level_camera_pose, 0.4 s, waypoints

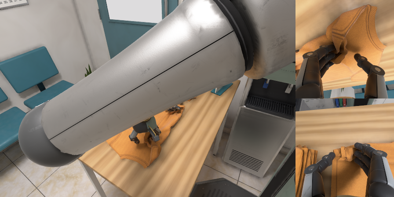R 107 576 683, 54 76 -36, -55 0 -83, 50, tips 0 -35 145, 23 33 147, 0 33 147, -23 33 147. L -61 576 477, -7 99 16, -90 1 -44, 50, tips 0 34 145, 23 -32 147, 0 -33 146, -23 -34 146. Base. Camera 618, -5 61 79, 100 8 0
R527644421554576464445500417050t500500500i500500500m500500500r500500500 L485644369493599516410501456050t500500500i500500500m500500500r500500500 B500500500

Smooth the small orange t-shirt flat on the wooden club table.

R527643421554576464445500417050 L485643369t500501500
